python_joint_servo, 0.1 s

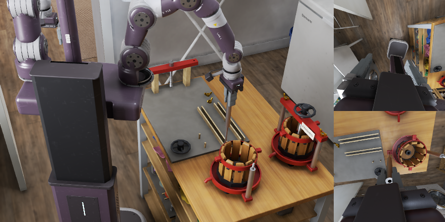R joints 86 11 42 96 2 28 -26, 87 -544 314, 2 -4 -100, -88 -47 1, 18. L joints 7 10 11 127 0 32 -8, 346 225 386, 0 0 -100, 0 -100 0, 94. Torso joints 907. Base. Camera -1302 -405 1408, 77 6 -64, 8 -100 1
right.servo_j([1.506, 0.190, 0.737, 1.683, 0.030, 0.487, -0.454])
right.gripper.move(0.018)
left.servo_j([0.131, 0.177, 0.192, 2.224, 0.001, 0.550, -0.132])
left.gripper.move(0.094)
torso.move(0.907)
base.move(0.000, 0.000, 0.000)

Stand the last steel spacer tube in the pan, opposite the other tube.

right.servo_j([1.506, 0.250, 0.770, 1.658, 0.035, 0.422, -0.474])
right.gripper.move(0.000)
left.servo_j([0.130, 0.177, 0.192, 2.224, 0.001, 0.550, -0.131])
